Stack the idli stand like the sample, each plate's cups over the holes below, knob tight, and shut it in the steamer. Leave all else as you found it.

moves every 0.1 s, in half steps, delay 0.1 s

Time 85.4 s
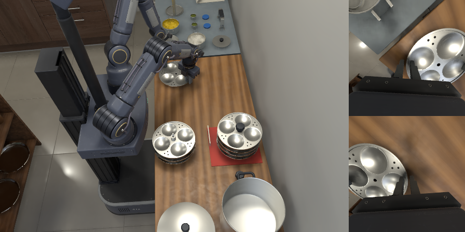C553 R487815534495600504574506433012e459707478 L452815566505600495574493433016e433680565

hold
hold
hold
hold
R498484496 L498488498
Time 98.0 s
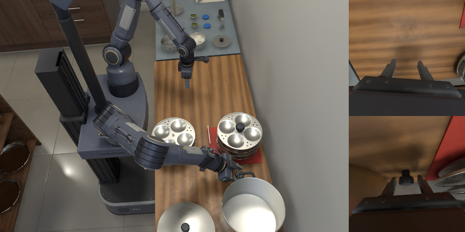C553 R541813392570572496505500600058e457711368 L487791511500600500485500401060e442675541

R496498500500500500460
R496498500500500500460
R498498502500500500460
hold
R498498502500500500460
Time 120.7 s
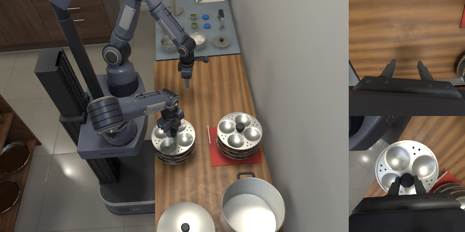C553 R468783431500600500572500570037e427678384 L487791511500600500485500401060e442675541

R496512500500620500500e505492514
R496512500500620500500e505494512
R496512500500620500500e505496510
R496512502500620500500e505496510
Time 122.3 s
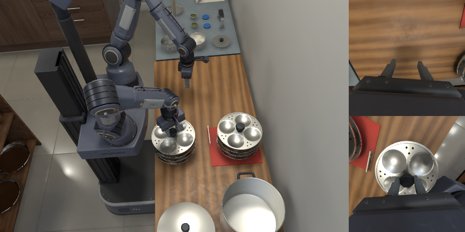C553 R468783431500600500410500456037e424672394 L487791511500600500485500401060e442675541

R498502502500600498500
R498500502502570498500
R498498500500518498500
R496498500500462500500
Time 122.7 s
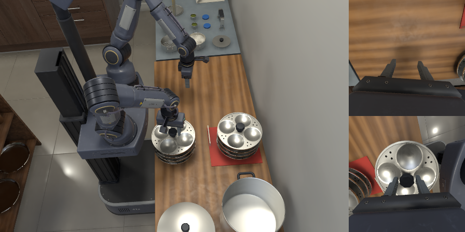C553 R468784431500600500403500524048e424671395 L487791511500600500485500401060e442675541

R498498500500418500500
R498498500500394500500e503506488
R498500500500384500500
R498500500500382500500
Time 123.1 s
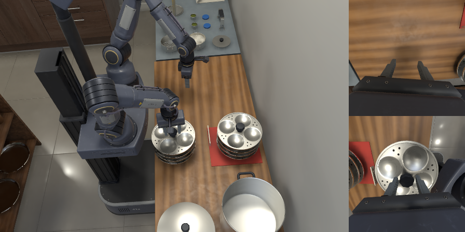C553 R468783431500600500403500477048e423672394 L487791511500600500485500401060e442675541

R498500500500380500500
R498498500500382500500
R498500500500380500500
R500500502500382498500
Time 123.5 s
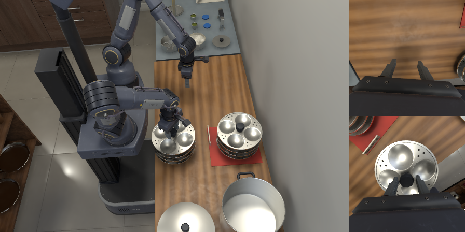C553 R468783431500600500453500412048e424672393 L487791511500600500485500401060e442675541

R498500502500382498500
R498498500498380500500
R498498500498378500500e507508484
R498500500500380500500
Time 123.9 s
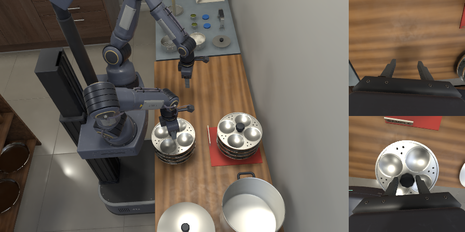C553 R468783431500600500535500406048e424673392 L487791511500600500485500401060e442675541

R498500500500378500500
R498500500500380500500
R498498500498382500500
R498498500498380500500
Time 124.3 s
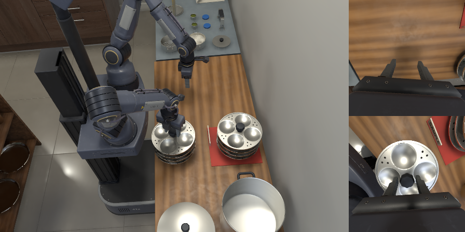C553 R468783431500600500593500464048e425674389 L487791511500600500485500401060e442675541

R498498500500378500500e507512482
R498500502500382500500
R498500500500380500500
R498500500500380500500
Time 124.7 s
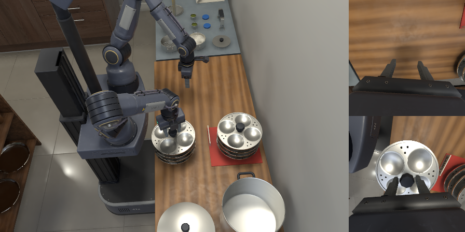C553 R468783431500600500588500547048e426676386 L487791511500600500485500401060e442675541

R498498500500382500500
R498498502500380500500e510520473
R498500502500380500500
R498500500500380500500
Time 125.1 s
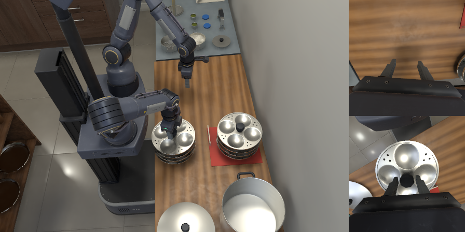C553 R468783431500600500523500597048e428679382 L487791511500600500485500401060e442675541

R498500500500380500500e515530463
R498498500500384500460
R498500500500402500460e523546454
R498498500500426498460e530558448
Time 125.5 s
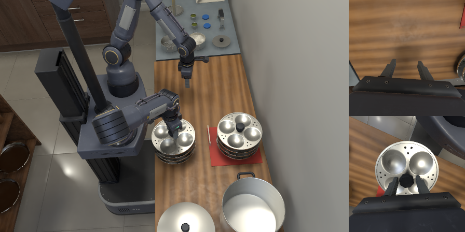C553 R468783431500600500442500582048e431685375 L487791511500600500485500401060e442675541

R498500500500460498500
R498500500500486500460
R498500502500498500490
R498500502500500500490
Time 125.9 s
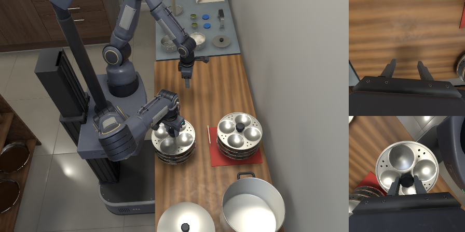C553 R468783431501600500418500557037e435693368 L487791511500600500485500401060e442675541

R498500502500500500490
hold
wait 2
R498504502500526500500e511518491
R498506502500556500500
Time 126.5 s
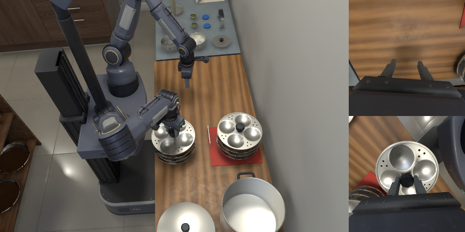C553 R468783431501600500417500556036e434693368 L487791511500600500485500401060e442675541

R498510502500588500500e499486514
R496512502500606500500e489460535
R498512500500616500500e487454543
R498512500500618500500
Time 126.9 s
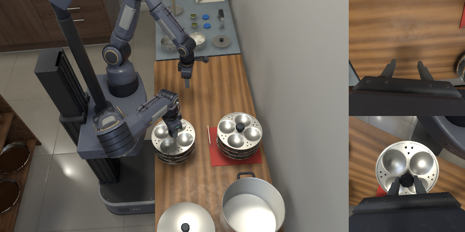C553 R468783431501600500450500587036e433690370 L487791511500600500485500401060e442675541

R498512500502620500500
R498512500502622500500
R498512500502622500500
R498512500502620500500
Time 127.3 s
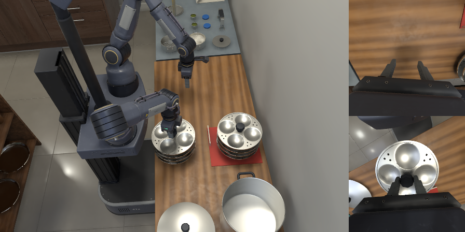C553 R468783431500600499540500592036e429681379 L487791511500600500485500401060e442675541

R498512500502620500500
R498512500502618500500e501492514
R498512500502620498500e503494512
R498512500502620498500e503494512
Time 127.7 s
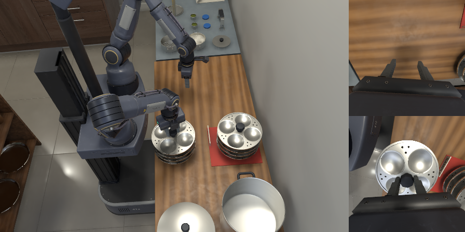C553 R468783431500600499595500531036e427677385 L487791511500600500485500401060e442675541

R498512500502620498500e501494514
R498512500502622498500
R498512500500618498500
R498512500500620498500
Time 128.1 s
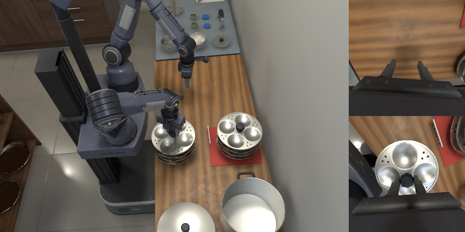C553 R468783431500600500591500459036e426675388 L487791511500600500485500401060e442675541

R496512500500618498500
R496512500500622498500
R496512500500620498500
R496512500500622498500
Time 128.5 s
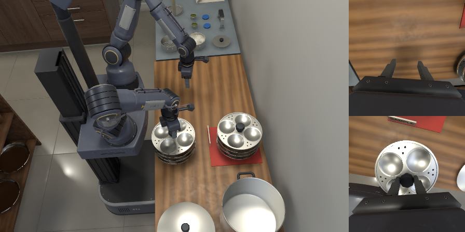C553 R468783431500600500522500402036e425674391 L487791511500600500485500401060e442675541

R496512500500620498500
R496512500500622498500
R496512500500620498500e510502501
R496512500500622498500e510502501
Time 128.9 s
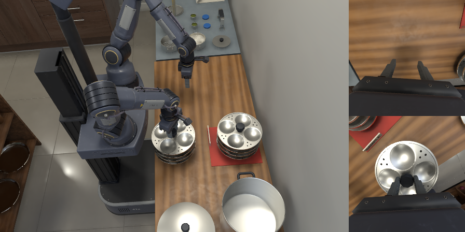C553 R468784431500600500441500419036e424672393 L487791511500600500485500401060e442675541

R496510500500620500500e506500504
R496506502500616500512
R498504502500598500500
R498500502500572500500
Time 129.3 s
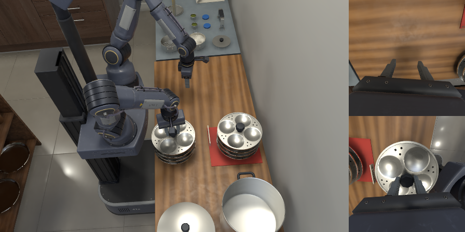C553 R468784431500600500401500490036e424672394 L487791511500600500485500401060e442675541

R498500502500518500500
R498500502500464500500
R496500500500420500500
R496498500500396498500
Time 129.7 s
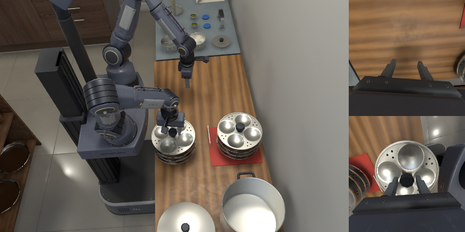C553 R468784431500600500400500507048e424672394 L487791511500600500485500401060e442675541

R498498500500386498500
R498500500498384500500
R498500500498382500500
R500500500500384500500e507506486
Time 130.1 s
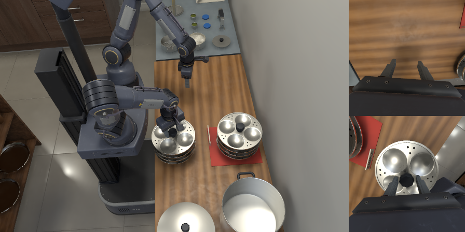C553 R468784431500600500424500435048e424672394 L487791511500600500485500401060e442675541

R498498500500382500500
R498500500500384500500
R498500500498384500500
R498500500498380500500
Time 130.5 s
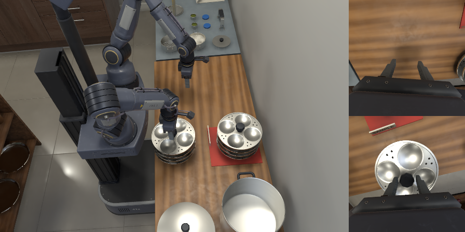C553 R468784431500600500497500400048e424673392 L487791511500600500485500401060e442675541

R498498500500382500500
R498498502500382500500
R498500502500382500500e507510482
R498500500500384500500
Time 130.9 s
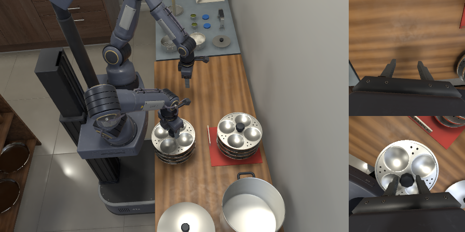C553 R468784431500600500573500432048e425674390 L487791511500600500485500401060e442675541

R498500500500384500500
R498498500498384500500
R498500500498384500500
R498500500500382500500e508514478
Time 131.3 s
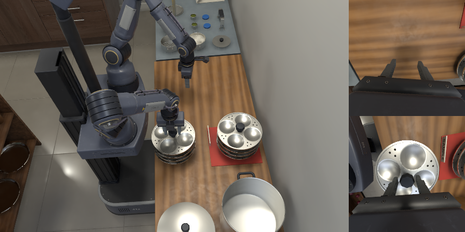C553 R468784431500600500600500508048e426676387 L487791511500600500485500401060e442675541

R498498500500384500500
R498498500500382500500
R498498502500382500500e510518475
R498500502500380500500
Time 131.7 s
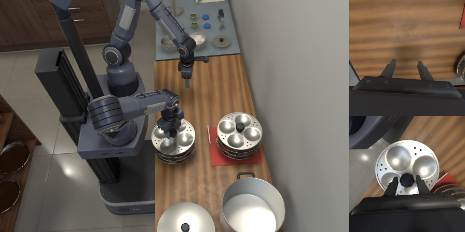C553 R468784431500600500562500579048e427678383 L487791511500600500485500401060e442675541

R498500500500384500500
R498500500500384500500e517530465
R498500500500384500500
R498500500500386500460
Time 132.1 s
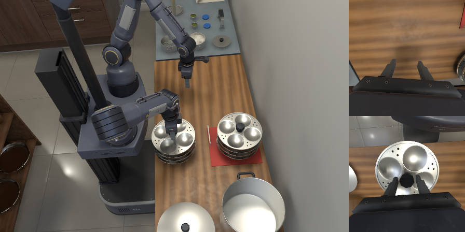C553 R468784431500600500482500598048e430683377 L487791511500600500485500401060e442675541

R498498500500404500460e519540463
R498498502500424500460e525552456
R498498500500458500500
R498500500500486500462e511520485
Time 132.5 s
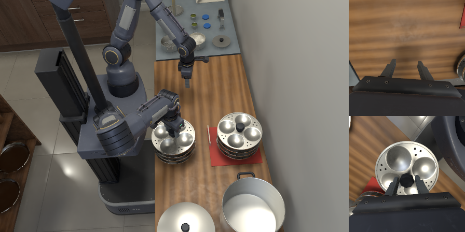C553 R468784431500600500423500564038e434692369 L487791511500600500485500401060e442675541

hold
hold
hold
hold
R498502502500526500500
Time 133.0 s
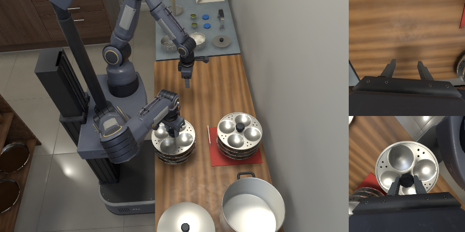C553 R468784431500600500419500559036e435695367 L487791511500600500485500401060e442675541

R498506502500554500500
R498508502500586500500
R498512502500608500500
R498512502500618500500
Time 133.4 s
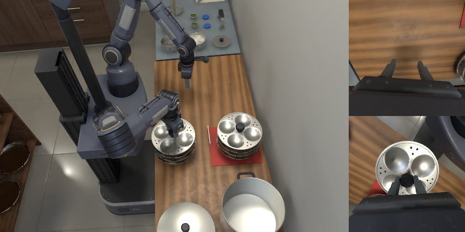C553 R468784431500600500436500577036e434690370 L487791511500600500485500401060e442675541

R498512500500620500500e490470533
R498512500500620498500e492476529
R498512500500622498500
R498512500500620500500
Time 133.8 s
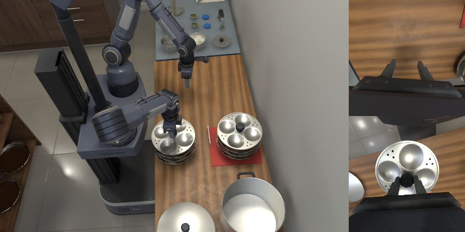C553 R468784431500600500522500598036e430683377 L487791511500600500485500401060e442675541

R498512500500618500500
R498512500500620498500
R498512500500620498500
R498512500500622498500
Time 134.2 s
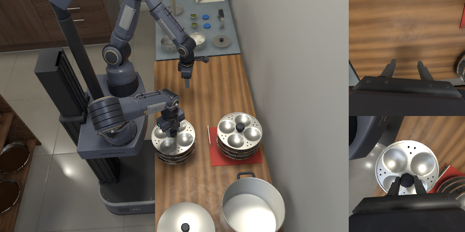C553 R468784431500600500581500558036e428678384 L487791511500600500485500401060e442675541

R498512500500620498500e505496510
R498512500500620498500
R498512500500622498500
R498512500500620498500
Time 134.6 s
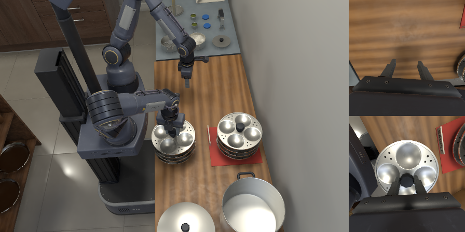C553 R468784431500600500597500477036e426676387 L487791511500600500485500401060e442675541

R498512500500620500500
R498512500500620500500
R496512500500618498500
R496512500500622498500
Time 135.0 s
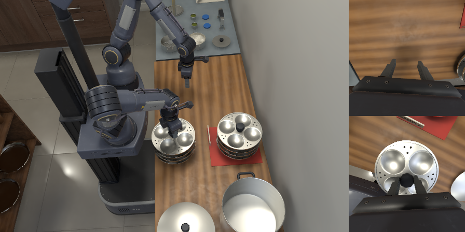C553 R468784431500600500539500408036e426674390 L487791511500600500485500401060e442675541

R496512500500622500500
R496512500500622500500
R496512502500622500500
R496512502500620500500e510502501
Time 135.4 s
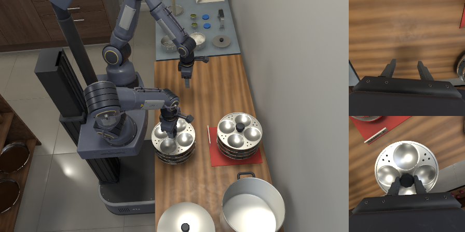C553 R468784431500600500457500410036e425673393 L487791511500600500485500401060e442675541

R496512502500616500500e510502501
R498500500500476500500e500500502
hold
hold
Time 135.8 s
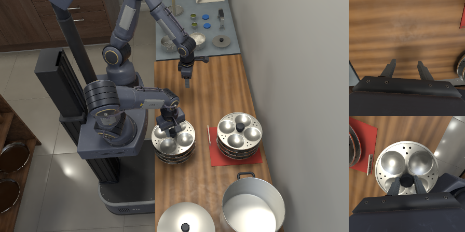C553 R468784431500600499411500454037e424672394 L487791511500600500485500401060e442675541

hold
hold
R498508502500508500500
R496518502500520502500
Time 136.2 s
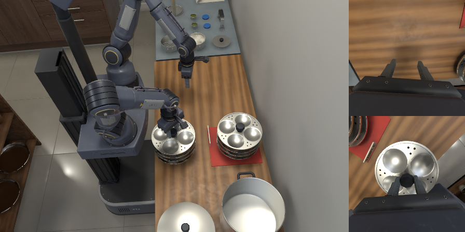C553 R468784431501600500430500428037e424672394 L487791511500600500485500401060e442675541

R496524502500552502500
R496528502500580500500
R496526502500596500500
R498520502502592500500
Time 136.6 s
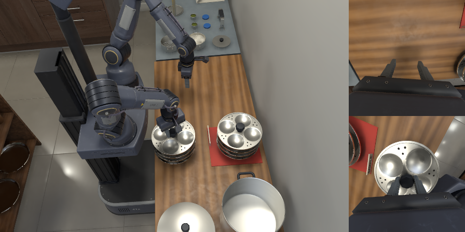C553 R468785431501600499409500459036e425672394 L487791511500600500485500401060e442675541

R498520502502564500500
hold
hold
hold
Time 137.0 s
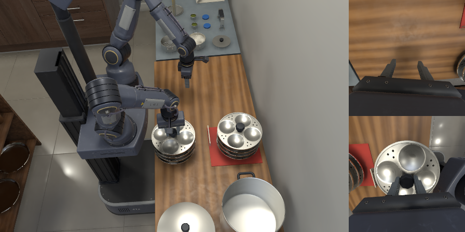C553 R468785431501600499400500491036e426672395 L487791511500600500485500401060e442675541

R496498502
R496476502
R498442500
R500412500
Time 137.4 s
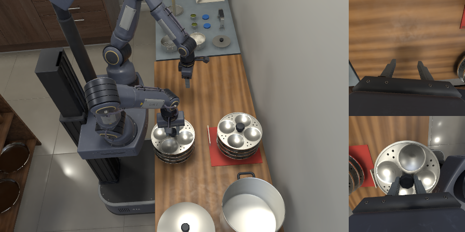C553 R468785431500600499400500494036e424672395 L487791511500600500485500401060e442675541

R500406502
R500416502
R500440502
R498462502
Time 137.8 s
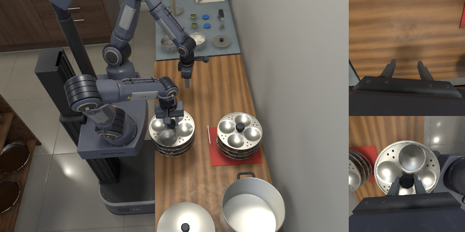C553 R468766431500600500400500494036e410669396 L487791511500600500485500401060e442675541

R498478502
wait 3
R498494500
hold
R498496498
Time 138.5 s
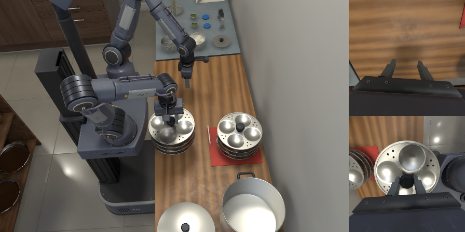C553 R468764431500600500400500494036e407669397 L487791511500600500485500401060e442675541

hold
hold
hold
B500499500
B500490500
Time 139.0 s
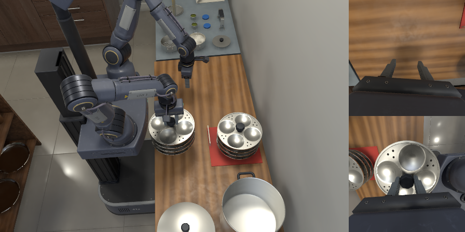C553 R468764431500600500400500494036e407669397 L487791511500600500485500401060e442675541

B500475500
B499462500
B499458500
B499467500
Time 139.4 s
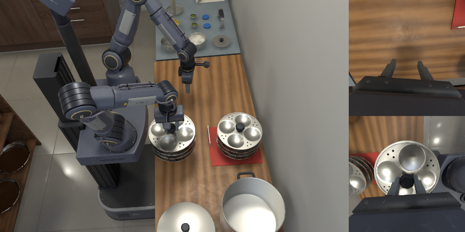C553 R469764420500600500400500494036e408669388 L487791500500600500485500401060e442675532

B500483500
R499492512
B500500500
B500498500
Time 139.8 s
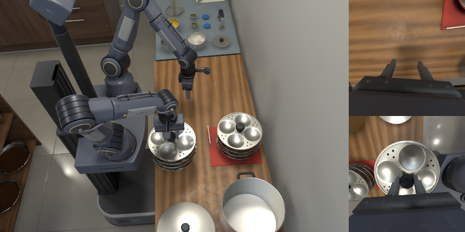C553 R469764414500600499400500494036e408669379 L487791494500600500485500401060e443675523

B500496500
B500495500
B500494500
B500493500
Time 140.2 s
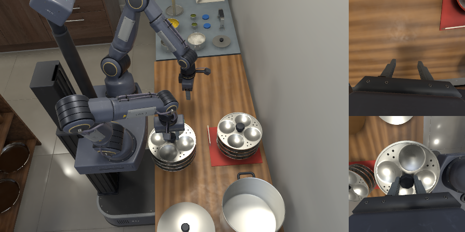C553 R469764412500600500400500494036e408669378 L487791492500600500485500401060e443675522

B500493500
B500492500
B500491500
B499490500
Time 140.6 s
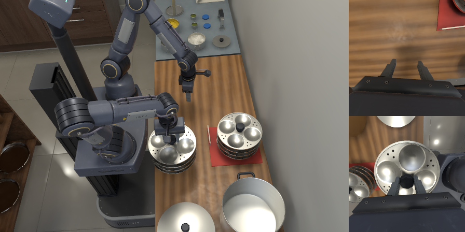C553 R469764409500600500400500494036e408669375 L488791489500600500485500401060e443675519

B499490500
B500490500
B500489500
B500488500
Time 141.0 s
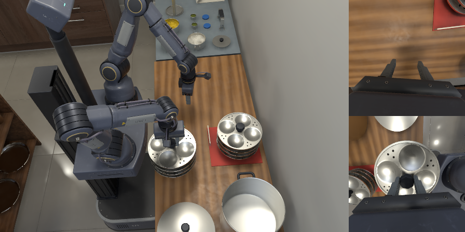C553 R469764405500600500400500494036e408669371 L488791485500600500485500401060e443675515

B500488500
B500489499
B500489499
B500489500
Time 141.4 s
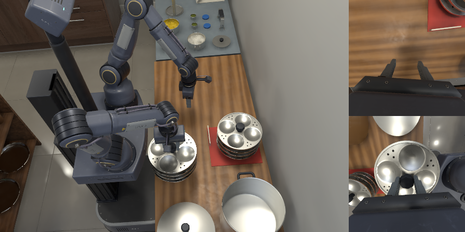C553 R469764400500600500400500494036e408669366 L488791480500600500485500401060e443675510

B500489501
B499490500
B499490500
B500491500
